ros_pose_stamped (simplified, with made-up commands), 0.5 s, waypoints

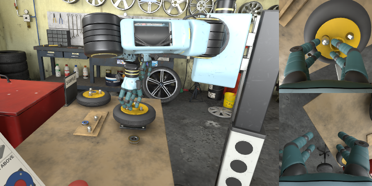R 445 -166 171, 0 0 -100, 3 100 0, 58, tips 18 -37 131, 19 37 131, -19 37 131, -19 -37 131. L 353 139 106, 0 0 -100, -21 -98 0, 24, tips 19 21 131, 19 -20 131, -19 -20 131, -19 20 131. Base. Camera -8 779 426, 42 -84 -34, -89 -46 5
right_pose: {position: {x: 0.4449, y: -0.1662, z: 0.1709}, orientation: {x: 0.016, y: 1.000, z: 0.002, w: 0.001}}
right_gripper: {position: 0.0580}
right_thumb: {thumb_x: 0.0182, thumb_y: -0.0369, thumb_z: 0.1310}
right_index: {index_x: 0.0186, index_y: 0.0374, index_z: 0.1310}
right_middle: {middle_x: -0.0186, middle_y: 0.0372, middle_z: 0.1310}
right_ring: {ring_x: -0.0186, ring_y: -0.0369, ring_z: 0.1308}
left_pose: {position: {x: 0.3525, y: 0.1394, z: 0.1057}, orientation: {x: 0.995, y: -0.104, z: 0.002, w: 0.001}}
left_gripper: {position: 0.0244}
left_thumb: {thumb_x: 0.0189, thumb_y: 0.0205, thumb_z: 0.1310}
left_index: {index_x: 0.0186, index_y: -0.0201, index_z: 0.1310}
left_middle: {middle_x: -0.0186, middle_y: -0.0196, middle_z: 0.1306}
left_ring: {ring_x: -0.0186, ring_y: 0.0196, ring_z: 0.1310}
base: {forward: 0.0000, left: 0.0000, turn_left: 0.000}

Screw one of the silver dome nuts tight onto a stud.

right_pose: {position: {x: 0.4450, y: -0.1664, z: 0.1707}, orientation: {x: 0.016, y: 1.000, z: 0.002, w: 0.001}}
right_gripper: {position: 0.0583}
right_thumb: {thumb_x: 0.0186, thumb_y: -0.0377, thumb_z: 0.1305}
right_index: {index_x: 0.0186, index_y: 0.0378, index_z: 0.1309}
right_middle: {middle_x: -0.0186, middle_y: 0.0377, middle_z: 0.1310}
right_ring: {ring_x: -0.0186, ring_y: -0.0376, ring_z: 0.1308}
left_pose: {position: {x: 0.3623, y: 0.1193, z: 0.1053}, orientation: {x: 0.855, y: 0.519, z: 0.002, w: 0.001}}
left_gripper: {position: 0.0247}
left_thumb: {thumb_x: 0.0189, thumb_y: 0.0208, thumb_z: 0.1310}
left_index: {index_x: 0.0186, index_y: -0.0202, index_z: 0.1310}
left_middle: {middle_x: -0.0186, middle_y: -0.0198, middle_z: 0.1306}
left_ring: {ring_x: -0.0186, ring_y: 0.0199, ring_z: 0.1312}
base: {forward: 0.0001, left: 0.0000, turn_left: 0.000}
